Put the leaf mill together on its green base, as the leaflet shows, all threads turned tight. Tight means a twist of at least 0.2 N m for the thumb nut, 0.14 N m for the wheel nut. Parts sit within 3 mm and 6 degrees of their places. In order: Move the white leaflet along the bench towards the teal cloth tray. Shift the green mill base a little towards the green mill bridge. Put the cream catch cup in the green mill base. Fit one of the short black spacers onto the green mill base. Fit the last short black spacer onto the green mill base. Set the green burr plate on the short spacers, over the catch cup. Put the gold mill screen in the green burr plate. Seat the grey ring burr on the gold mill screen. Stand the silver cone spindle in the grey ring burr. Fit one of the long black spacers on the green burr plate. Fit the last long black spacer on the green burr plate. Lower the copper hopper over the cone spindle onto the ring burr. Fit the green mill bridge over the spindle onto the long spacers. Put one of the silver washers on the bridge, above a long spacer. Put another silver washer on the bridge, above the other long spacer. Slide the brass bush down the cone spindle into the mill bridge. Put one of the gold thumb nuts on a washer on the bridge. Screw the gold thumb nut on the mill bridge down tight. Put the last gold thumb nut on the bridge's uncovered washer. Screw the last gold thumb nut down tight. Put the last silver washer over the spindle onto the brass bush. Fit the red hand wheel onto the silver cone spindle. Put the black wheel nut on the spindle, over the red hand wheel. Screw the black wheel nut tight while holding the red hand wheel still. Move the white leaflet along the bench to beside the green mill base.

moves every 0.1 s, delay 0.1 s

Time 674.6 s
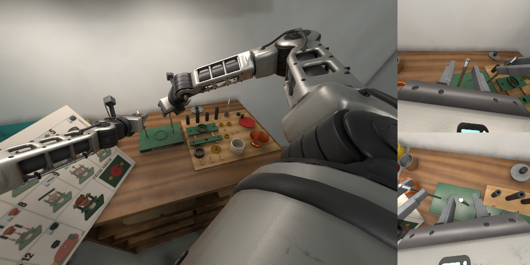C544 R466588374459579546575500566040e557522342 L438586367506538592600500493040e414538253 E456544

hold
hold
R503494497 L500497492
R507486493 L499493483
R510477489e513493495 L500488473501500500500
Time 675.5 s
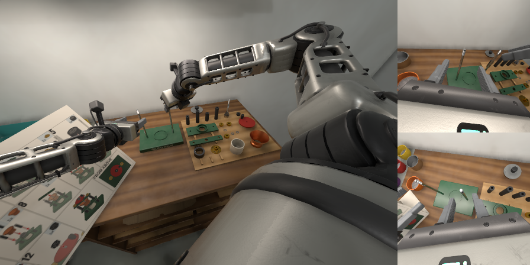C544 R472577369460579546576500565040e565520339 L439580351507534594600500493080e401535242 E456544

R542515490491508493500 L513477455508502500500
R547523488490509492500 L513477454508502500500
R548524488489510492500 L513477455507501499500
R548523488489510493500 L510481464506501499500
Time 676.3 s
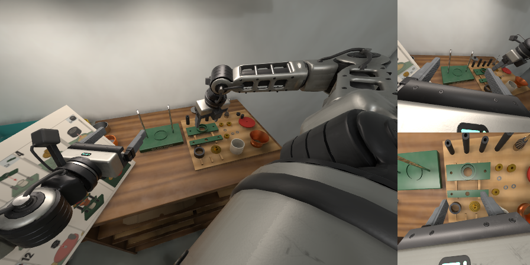C544 R510592359487595527590500543076e587530327 L448564319510517598599500490106e389538220 E456544

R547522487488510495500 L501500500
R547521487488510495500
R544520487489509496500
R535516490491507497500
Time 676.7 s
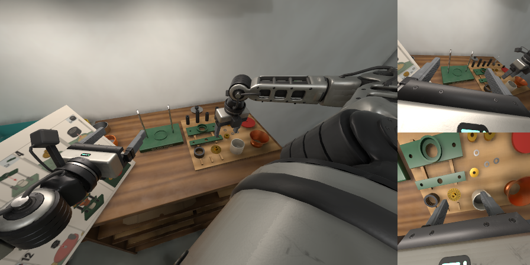C544 R531602353497599510596500528076e597536316 L448564319510517598599500490106e389538220 E456544

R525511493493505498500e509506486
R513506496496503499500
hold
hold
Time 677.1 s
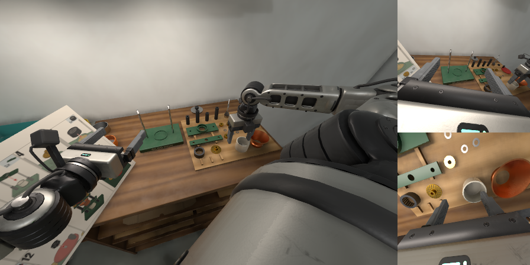C544 R542607350500600500598500520076e601538310 L448564319510517598599500490106e389538220 E456544

hold
R501499500503503500500
R503499500507507501500
R504499502510509501500
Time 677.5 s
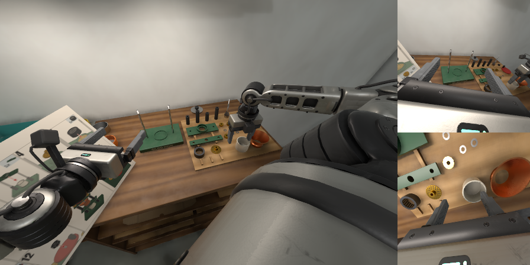C544 R543607350500600503599500517076e601538309 L448564319510517598599499490106e389538220 E456544

R505498504511511501500
R505499507512512501500
R506499509512512501500
R506499507512511500500e504506489
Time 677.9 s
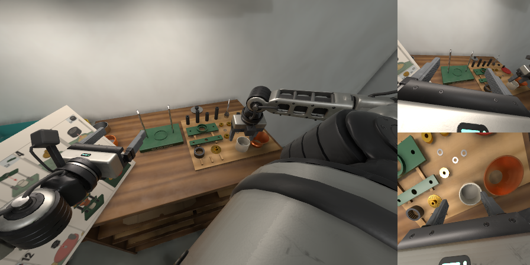C544 R545606352500598520600500500076e604540303 L448564319510517598599500490106e389538220 E456544

R507500503512511499500
R506501495511511498500
R505502488510511498500e504496493
R504508492507507499500e500491501
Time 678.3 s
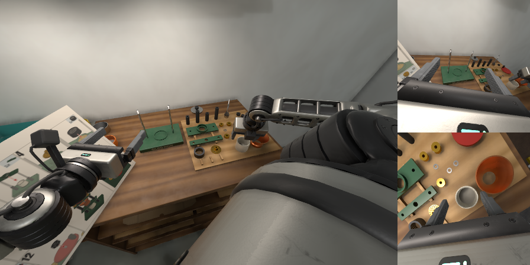C544 R548607351508592538598500481076e607541298 L448564319510517598599500490106e389538220 E456544

R503516500504503499500e498487510
R502519506e495489515
R501518507500501500500e494491516
R501513506e495492513
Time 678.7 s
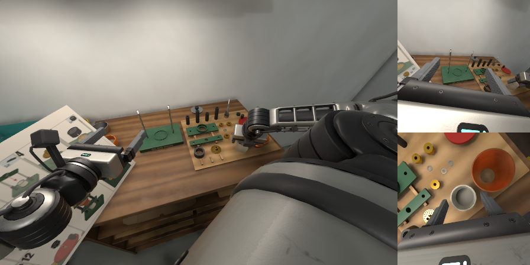C544 R549613352510591541598500478076e605537302 L448564319510517598599500490106e389538220 E456544

R501507504e497493508
R500503501e499497503
R500501500
hold
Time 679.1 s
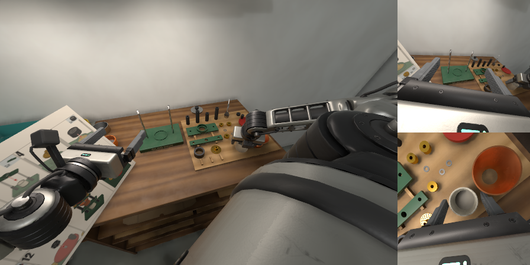C544 R549616353510591541597500477076e604535306 L448564319510517598599500490106e389538220 E456544

hold
R500500500500500500460
R500500500500500500460
R500500500500500500460
R500500500500500500490
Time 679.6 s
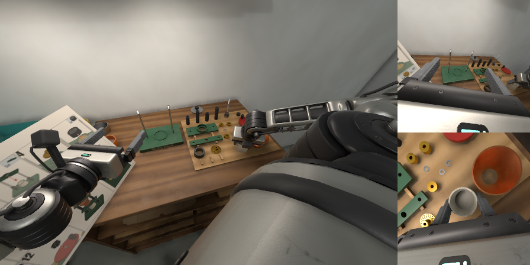C544 R549616353510591541597500477056e604535306 L448564319510517598599500490106e389538220 E456544

R499495500500500500490
R498486500500499500490
R489480501500498500500
R473480502500496500500
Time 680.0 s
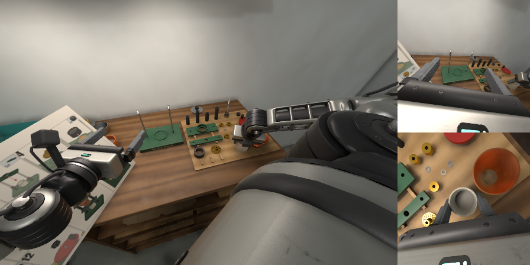C544 R549613353510591541598500478055e604535304 L448564319510517598599500490106e389538220 E456544

R460482503500494500500
R452483503500493500500
R450484503500492500500
R449485503500492500500
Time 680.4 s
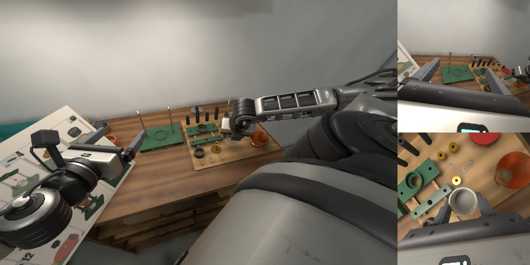C544 R533605354506591542599500486055e597534316 L448564319510517598599500490106e389538220 E456544

R449485503500492501500
R449485503500492501500
R449485504500492500500
R448486504500492500500e454487525
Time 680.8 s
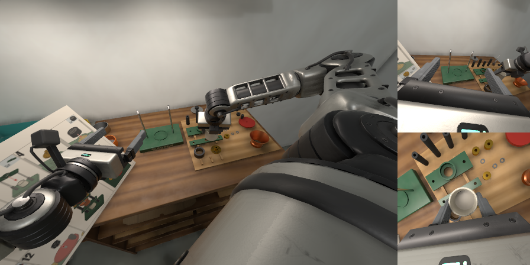C544 R510599356501591542600500498055e580530332 L448564319510517598599500490106e389538220 E456544

R449489503500492500500e454487521
R450493503500492500500e453490516
R450500502500492501500
R450504503501492501500
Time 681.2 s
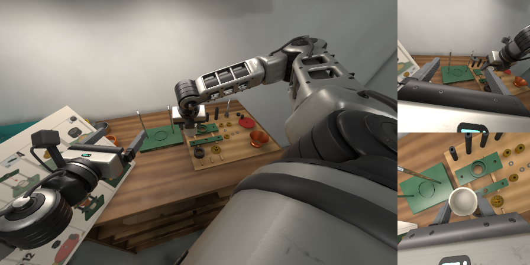C544 R488594357496591542599499510055e559525342 L448564319510517598599500490106e389538220 E456544

R451510503500492501500
R453515504500492500500
R458518507500494500500
R466518510500495501500
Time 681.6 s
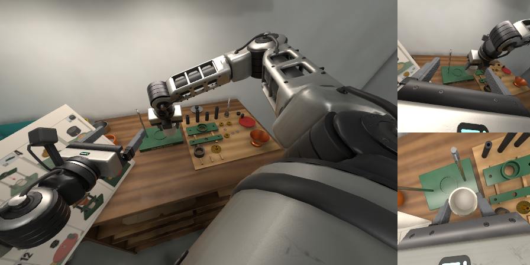C544 R466597359491591541598499522055e539525345 L448563319510517598599500490106e389537220 E456544

R475516515501496501500
R484515520e484507499
R491514520e489505499
R496510517
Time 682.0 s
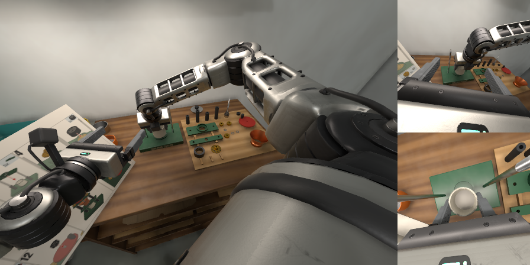C544 R454605365489591541596500527055e528529345 L448563319510517598599500490106e389537220 E456544

R498506511
R499502505
hold
hold
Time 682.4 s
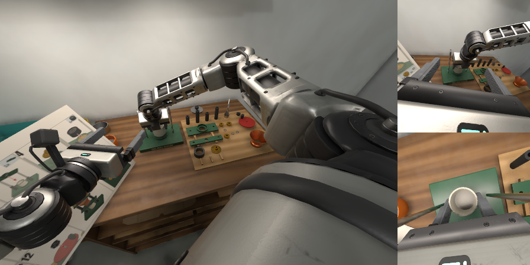C544 R452608370489591541596500527055e526531344 L448564319510517598599500490106e389537220 E456544

R501502499
R501505499
R501508499
R500508500
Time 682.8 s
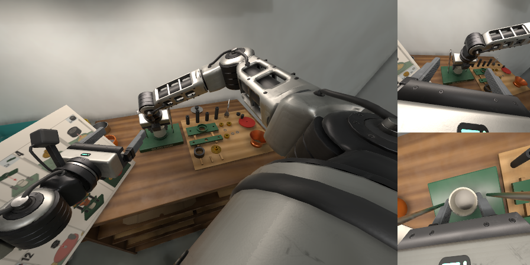C544 R453609369489590541596500527055e526532344 L448564319510517598599500490106e389537220 E456544

R500506500
R500504500
hold
R500501500
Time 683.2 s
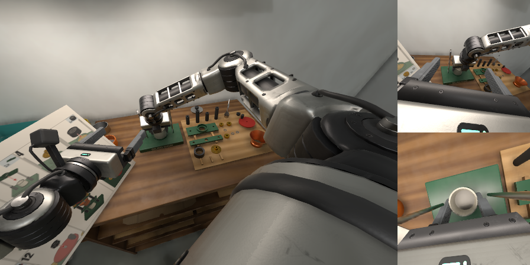C544 R453612369489590541596500527055e525533344 L448564319510517598599500490106e389537220 E456544

hold
hold
R500501500499500500512
hold
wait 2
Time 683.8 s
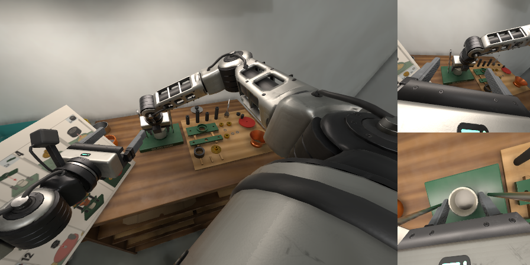C544 R453612369489591540596500527067e525533344 L448564319510517598599500490106e389537220 E456544

R501495499
R502488496
R502479492
R503470488
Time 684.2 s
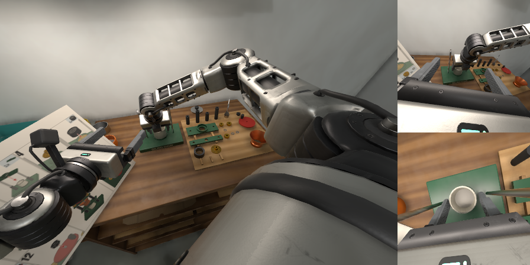C544 R453609368489591540596500527067e526532344 L448564319510517598599500490106e389537220 E456544

R504465486
R504465485
R504465486e507480499
R505465487
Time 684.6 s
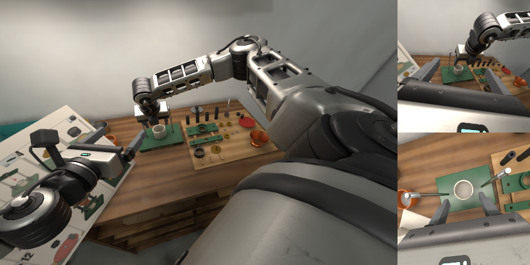C544 R455593362488591540596500527067e530525345 L448564319510517598599500490106e389537220 E456544

R509464494501499500500
R514464504502497500500
R521467514503496501470
R528472523504495501500
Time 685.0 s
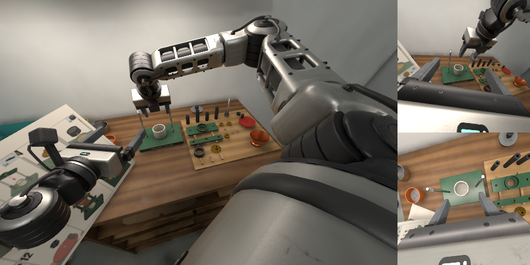C544 R461575362486589543595500531049e541517344 L448563319510517598599500490106e389537220 E456544

R532482530504494501500
R534494533504494502500e542505494
R534507531505494502500
R531517528505494502500
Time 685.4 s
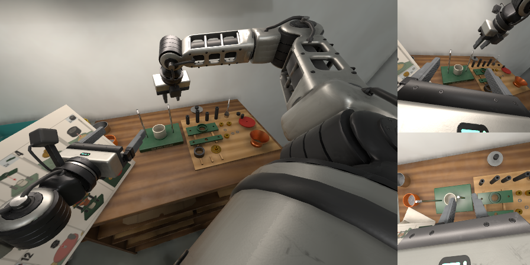C544 R474572374480586546592500538037e554518342 L448563319510517598599500490106e389537220 E456544

R526527524504495501500
R522536520503497501500
R518542517503497501500
R514545515502497501500
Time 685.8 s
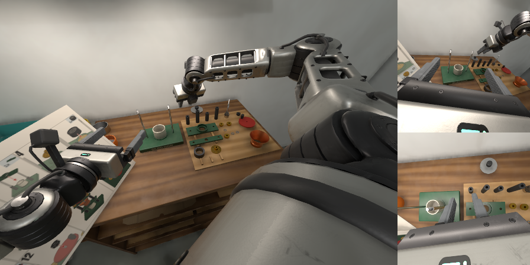C544 R485585384475583550590500545037e567525339 L448564319510517598599499490106e389537220 E456544

R509543513501498501500e498508501
R502537511
R499524507
R499510502
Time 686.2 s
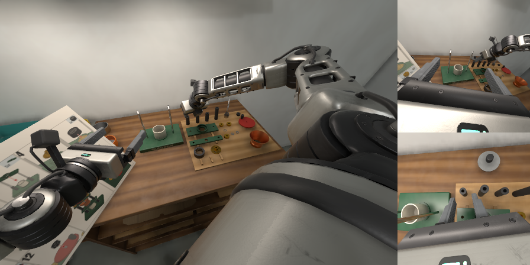C544 R488603390473582550588500547037e566529340 L448564319510517598599500490106e389538220 E456544

hold
hold
R500500500
R500501501
R498505503
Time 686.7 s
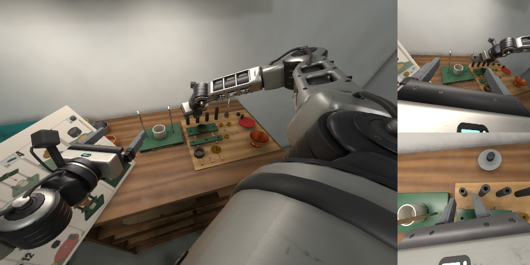C544 R488604390473582550588500547037e565530340 L448564319510517598599499490106e389538220 E456544

R496509505
R495515508
R494518510501500500500
R494518509
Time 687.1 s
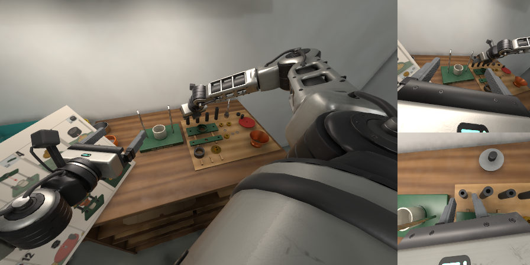C544 R486608392473582550588500547037e562532341 L448564319510517598599500490106e389538220 E456544

R495514508
R497509506
R498505503
hold
